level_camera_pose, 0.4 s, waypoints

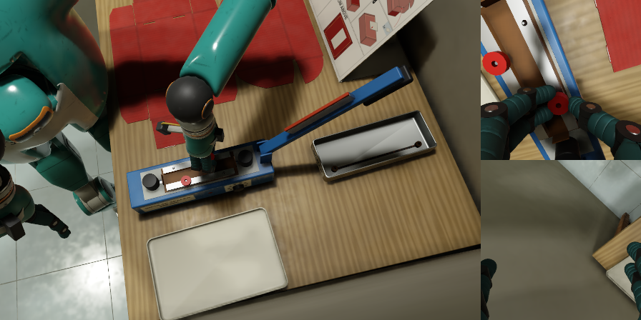R -360 546 50, -23 88 -42, 52 48 71, 126, tips 0 -75 146, 12 74 147, -12 74 147. L -101 728 280, 0 100 -1, 19 1 98, 12, tips 0 15 146, 12 -13 147, -12 -15 146. Base. Camera 829, -4 94 34, 100 5 0
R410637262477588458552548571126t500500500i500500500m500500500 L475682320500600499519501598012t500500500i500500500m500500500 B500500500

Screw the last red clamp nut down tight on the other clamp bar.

L474681320500600499453501589023t500506500i500493500m500493500
